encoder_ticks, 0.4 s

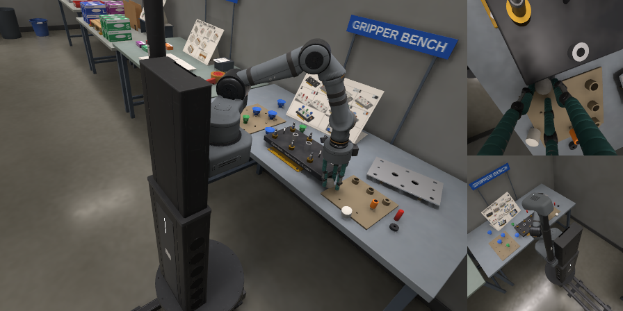R joints -37 91 52 100 9 22 -7, 461 -245 30, 16 -8 -98, 91 40 12, 42. Torso joints 785. Base. Camera -408 -629 748, 53 61 -59, 79 -60 8
1627,3086,2644,3183,2155,2301,1970,42,785,0,0,2048

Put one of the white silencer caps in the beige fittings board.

1666,3055,2613,3170,2121,2366,1968,32,785,0,0,2048
